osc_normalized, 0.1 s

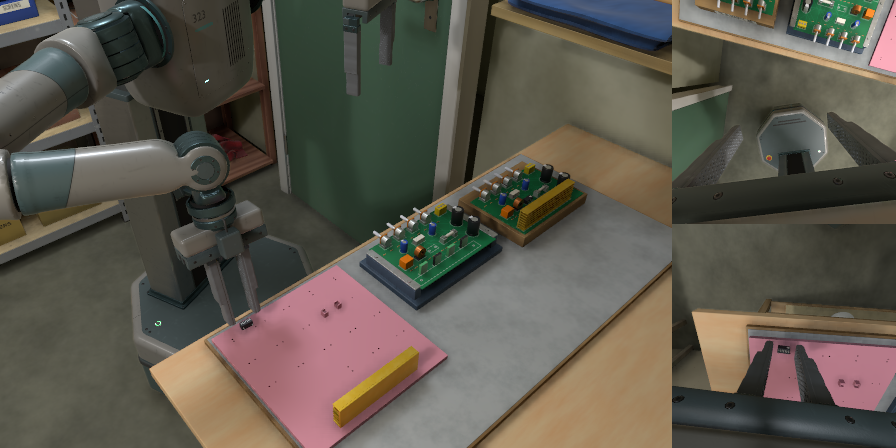R 460 -449 50, 18 -9 -98, 45 89 0, 33. L 472 -2 265, 0 0 -100, 0 -100 0, 128. Base. Camera 910 -940 753, -37 67 -64, 88 47 -2

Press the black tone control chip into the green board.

[0.002, -0.002, -0.016, 0.000, 0.000, 0.000, 0.48, 0.000, 0.000, 0.000, 0.000, 0.000, 0.000, -1.00, 0.000, 0.000, 0.000]
